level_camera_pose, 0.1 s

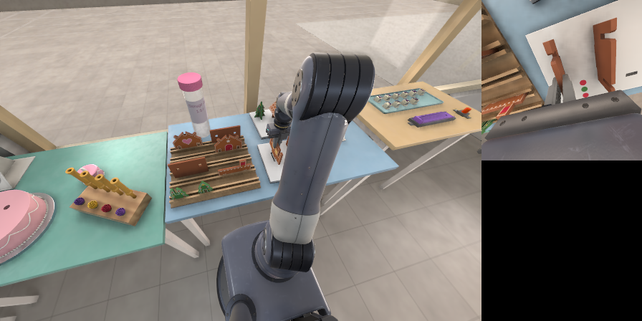R 168 561 513, 0 100 0, 98 0 20, 7. Base. Head -14 53. Camera 668, 0 80 60, 100 0 0
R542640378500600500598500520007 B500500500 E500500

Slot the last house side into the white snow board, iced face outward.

R542641378500600500598500520005
